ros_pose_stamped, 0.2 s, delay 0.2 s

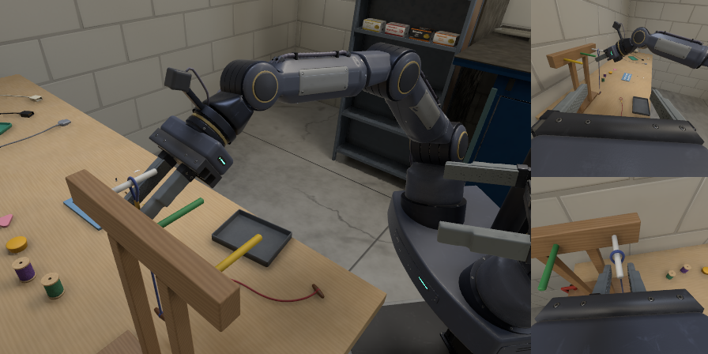R 722 155 292, 69 51 -52, 59 -81 0, 27. L 368 263 355, 83 -53 -16, -54 -84 1, 110. Camera 623 549 600, -13 -81 -57, -99 14 3
right_pose: {position: {x: 0.7225, y: 0.1551, z: 0.2917}, orientation: {x: -0.828, y: -0.270, z: -0.468, w: 0.154}}
right_gripper: {position: 0.0272}
left_pose: {position: {x: 0.3680, y: 0.2628, z: 0.3548}, orientation: {x: 0.733, y: -0.211, z: 0.620, w: 0.186}}
left_gripper: {position: 0.1100}

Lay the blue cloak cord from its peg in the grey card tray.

right_pose: {position: {x: 0.7256, y: 0.1574, z: 0.2903}, orientation: {x: -0.828, y: -0.270, z: -0.467, w: 0.153}}
right_gripper: {position: 0.0002}
left_pose: {position: {x: 0.3681, y: 0.2628, z: 0.3547}, orientation: {x: 0.732, y: -0.211, z: 0.620, w: 0.186}}
